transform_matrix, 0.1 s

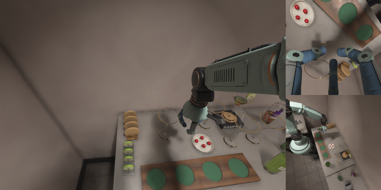R 368 -20 274, 0 0 -100, -25 97 0, 23, tips 0 -25 145, 15 9 145, -15 9 145. Base. Camera 53 204 751, 75 -6 -66, -8 -100 0
matrix: -0.968 -0.251 -0.003 0.368 -0.251 0.968 -0.005 -0.020 0.004 -0.004 -1.000 0.274; gripper: 0.023; thumb: 0.000 -0.025 0.145; index: 0.015 0.009 0.145; middle: -0.015 0.009 0.145
base: 0.000 0.000 0.000

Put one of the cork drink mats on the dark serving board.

matrix: -0.956 -0.293 -0.002 0.380 -0.293 0.956 0.004 0.016 0.001 0.004 -1.000 0.271; gripper: 0.030; thumb: 0.000 -0.023 0.147; index: 0.020 0.011 0.147; middle: -0.020 0.011 0.147
